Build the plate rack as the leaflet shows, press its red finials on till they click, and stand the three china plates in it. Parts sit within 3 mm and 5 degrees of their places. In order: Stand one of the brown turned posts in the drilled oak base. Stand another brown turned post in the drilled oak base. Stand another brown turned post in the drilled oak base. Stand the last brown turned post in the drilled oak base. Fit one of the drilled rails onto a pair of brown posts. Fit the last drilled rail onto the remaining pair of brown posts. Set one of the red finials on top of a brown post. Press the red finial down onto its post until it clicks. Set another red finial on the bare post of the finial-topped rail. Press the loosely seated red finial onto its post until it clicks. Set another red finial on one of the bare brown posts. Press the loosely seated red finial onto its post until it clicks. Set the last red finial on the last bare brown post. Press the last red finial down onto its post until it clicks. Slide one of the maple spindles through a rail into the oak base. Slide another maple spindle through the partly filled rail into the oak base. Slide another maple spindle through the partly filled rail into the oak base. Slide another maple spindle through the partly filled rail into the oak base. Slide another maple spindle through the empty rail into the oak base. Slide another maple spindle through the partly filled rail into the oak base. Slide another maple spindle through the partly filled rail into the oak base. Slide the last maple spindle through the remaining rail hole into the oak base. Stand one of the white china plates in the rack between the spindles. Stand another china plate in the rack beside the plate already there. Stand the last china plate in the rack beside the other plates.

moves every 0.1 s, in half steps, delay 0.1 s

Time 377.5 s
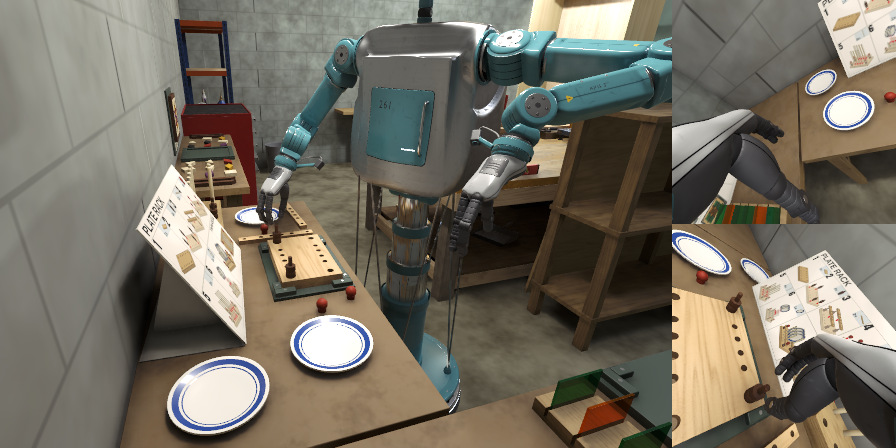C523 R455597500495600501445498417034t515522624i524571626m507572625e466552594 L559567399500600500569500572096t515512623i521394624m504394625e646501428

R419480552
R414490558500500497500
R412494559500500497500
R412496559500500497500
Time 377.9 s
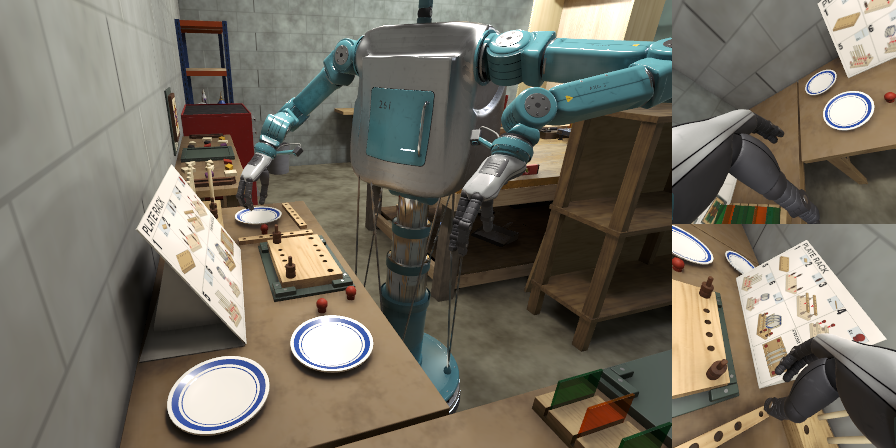C523 R438593511496600501445499417035t515522624i524571626m507572625e459539605 L559567399500600500569500572096t515512623i521394624m504394625e647501428

R414496558500500497500
R414496558
R412498559500500497500
R416508558
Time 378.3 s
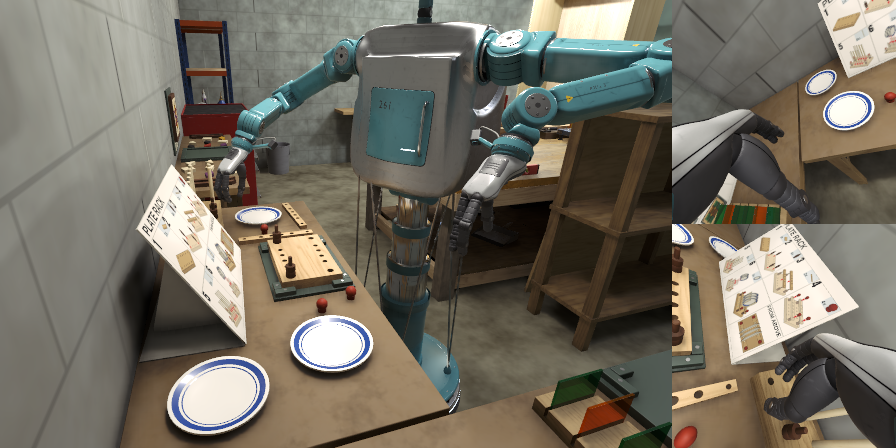C523 R419592524498600501445500417035t515522624i524571626m507572625e455526611 L559567399500600500569500572096t515512623i521394624m504394625e647501428

R421518554499500499500
R441534539
R465548524
R487556510
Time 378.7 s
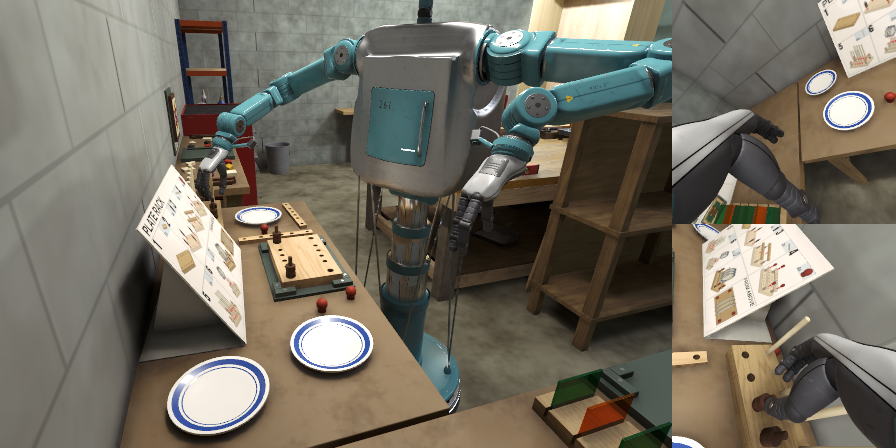C523 R404598534500600500445500417035t515522624i524571626m507572625e454525611 L559567399500600500569500572096t515512623i521394624m504394625e646501428

R496556501
R500552500
R500542500
R500526500
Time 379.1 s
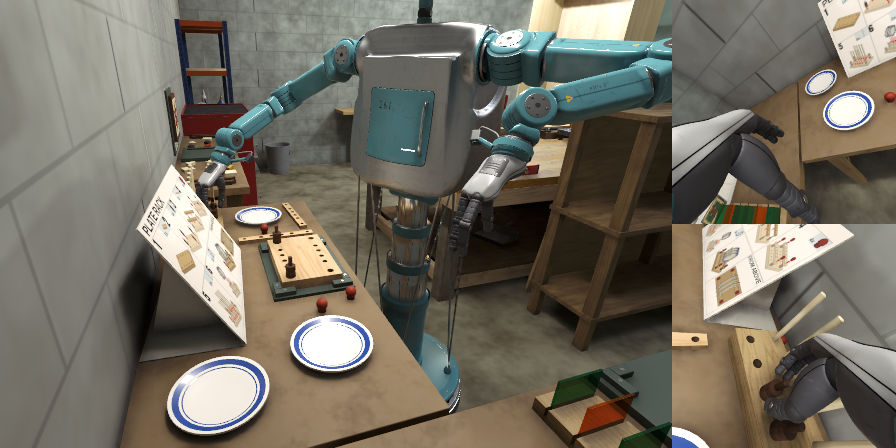C523 R403609535500600500445500417035t515522624i524571626m507572625e456532607 L559567399500600500569500572096t515512623i521394624m504394625e646501428

hold
hold
Rt500502500i500498500m500499500
Rt500506500i500494500m500495500
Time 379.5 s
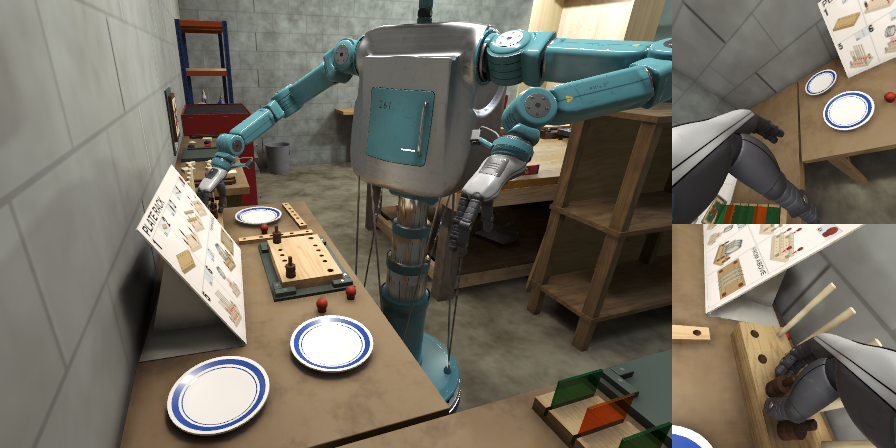C523 R403611535500600500445500417034t515522624i524571626m507572625e456533607 L559567399500600500569500572096t515512623i521394624m504394625e646501428

hold
Rt500505500i500494500m500495500
Rt500504500i500494500m500495500
Rt500504500i500494500m500495500
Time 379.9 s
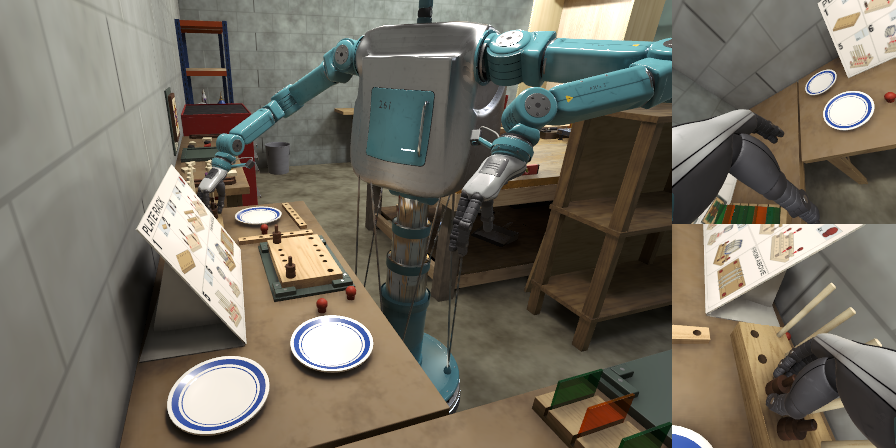C523 R403611535500600500445500417021t515529624i524563626m507565625e456533607 L559567399500600500569500572096t515512623i521394624m504394625e646501428

Rt500504500i500494500m500495500
Rt500501500i500498500m500495500
Rt500501499i499497499m500499499
Rt501507498i499496498m500498498
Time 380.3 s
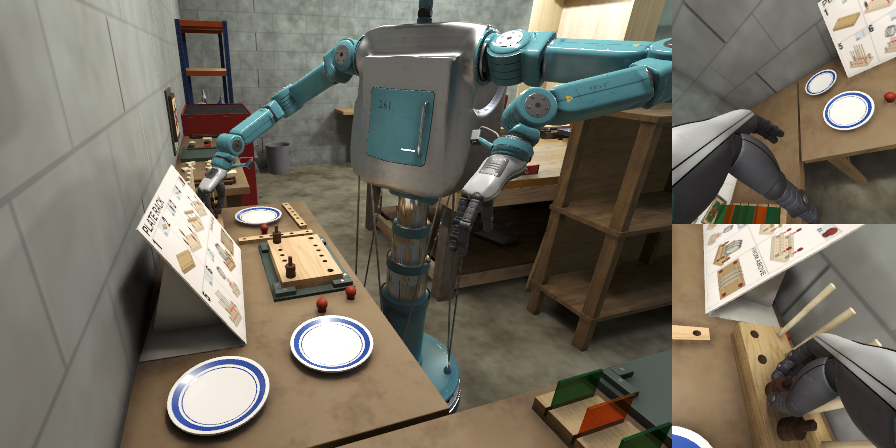C523 R403611535500600500445500417016t515530625i524560626m507561626e456533607 L559567399500600500569500572096t515512623i521394624m504394625e646501428

Rt501511497i499495498m499497498
R501486501t501510498
R501466501m500496499
R506448494501500499500i499495499
